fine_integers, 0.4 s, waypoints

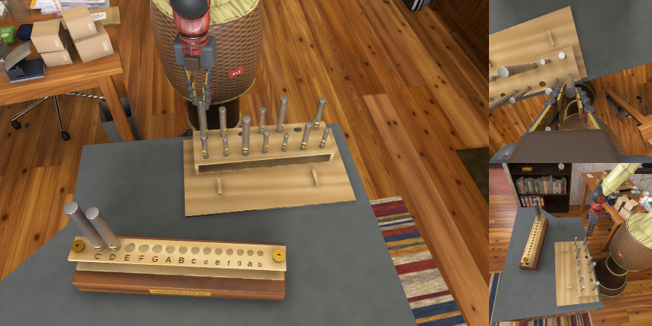R 375 -211 207, 0 0 -100, -62 -78 0, 21. Camera 1012 -478 860, -49 32 -81, 52 85 2
37508,-21137,20706,-29649,10333,32,2116

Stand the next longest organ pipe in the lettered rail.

37932,-21769,29312,-29658,10339,-21,20
